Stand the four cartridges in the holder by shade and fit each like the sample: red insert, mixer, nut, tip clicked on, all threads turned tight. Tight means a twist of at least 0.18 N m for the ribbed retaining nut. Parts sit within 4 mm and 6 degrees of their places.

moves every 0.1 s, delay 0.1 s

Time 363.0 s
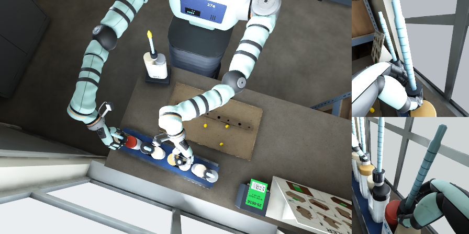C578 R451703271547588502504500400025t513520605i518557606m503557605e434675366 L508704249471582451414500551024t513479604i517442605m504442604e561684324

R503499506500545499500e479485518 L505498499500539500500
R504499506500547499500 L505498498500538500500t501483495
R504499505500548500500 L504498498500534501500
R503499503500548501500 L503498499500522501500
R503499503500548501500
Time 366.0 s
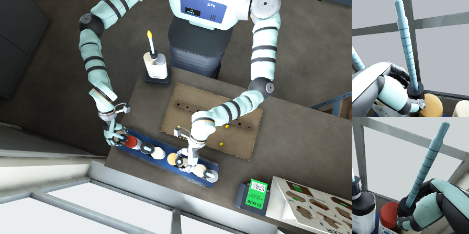C578 R451703271544589486469501405037t512515605i518564606m503564606e427674372 L509704249446582482469500595035t514485604i518437605m504437605e586688320

R501498499499465500500
R503499500499475500500
hold
R502499503500497501500
hold
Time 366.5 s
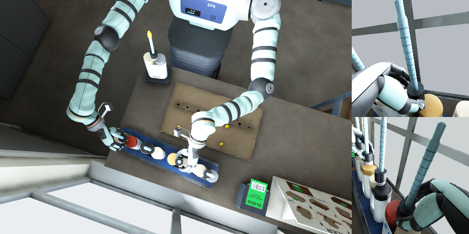C578 R451704271547588506513500401036t512515605i518564605m503564606e439673363 L509704249446582482469500595036t513485604i518437605m504436605e586688320

hold
hold
hold
hold
R502498504 L500497501
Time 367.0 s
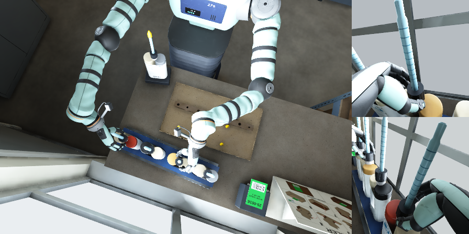C578 R451704271546588507514500401036t512515605i518564605m503564606e439673363 L509704249446582482469500595036t513485604i518437605m504436605e586688320

hold
hold
hold
hold
Rt501503500i500497500m500497500 Lt500497500i500502500m500502500
R501498503500501500500t501509500i500492500m500491500 L501499501500501500500t500492500i500508500m500508500
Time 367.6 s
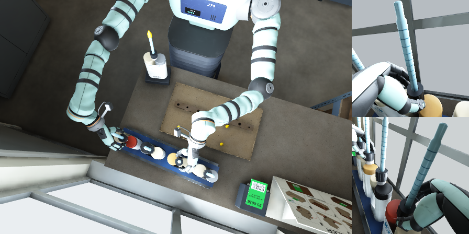C578 R451704271546588507514500401036t512515605i518564605m503563606e439673363 L509704249446582482469500595036t513485604i518437605m504436605e586687320

Rt501503500i500497500m500499500 Lt500497500i500504500m500503500
Rt501512497i500493498m500496498 Lt500493499i499504499
Rt502522493i499488496m500493497 L501498501t501483496i499508498m500502499
Rt502528489i499482494m500490496 Lt502473490i499515495m500506497
Rt502523492i499485495m500492497 Li500516495m500506498
